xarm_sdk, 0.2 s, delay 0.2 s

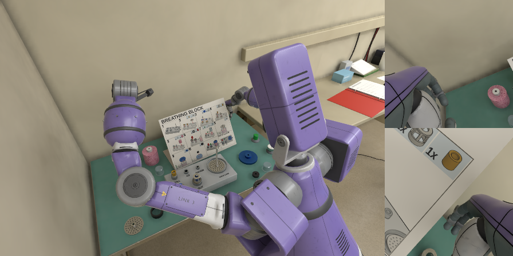R 679 -398 107, -1 0 -100, 100 -2 -1, 49, tips 15 15 125, 24 79 126, 7 79 125, -10 40 66. L 599 263 423, 0 0 -100, -100 0 0, 12, tips 17 -28 106, 17 -66 108, 6 -43 74, -10 -41 66. Base. Camera -94 483 910, 63 -48 -61, -65 -76 -7
right.set_servo_cartesian([678.8, -397.6, 106.8, -179.5, -0.2, 89.1])
right.set_gripper_position(432)
right.move_thumb(14.5, 15.3, 124.6)
right.move_index(24.1, 79.0, 125.8)
right.move_middle(6.6, 79.0, 125.4)
right.move_ring(-9.7, 40.4, 65.6)
left.set_servo_cartesian([598.9, 262.6, 423.2, -179.7, -0.1, -90.3])
left.set_gripper_position(109)
left.move_thumb(17.4, -27.5, 106.1)
left.move_index(17.2, -66.5, 108.2)
left.move_middle(6.4, -43.2, 74.1)
left.move_ring(-10.0, -40.5, 65.6)
base.move(0.0, 0.0, 0.0)

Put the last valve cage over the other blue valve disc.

right.set_servo_cartesian([679.2, -398.4, 62.0, -179.9, 0.1, 85.1])
right.move_thumb(14.6, 15.0, 124.6)
right.move_index(24.0, 79.1, 125.8)
right.move_ring(-9.8, 40.6, 64.9)
left.set_servo_cartesian([599.1, 262.7, 422.9, -179.8, -0.1, -90.3])
left.move_thumb(17.1, -27.0, 106.5)
left.move_index(17.7, -65.8, 108.1)
left.move_middle(6.4, -43.3, 74.3)
left.move_ring(-10.0, -40.4, 65.1)
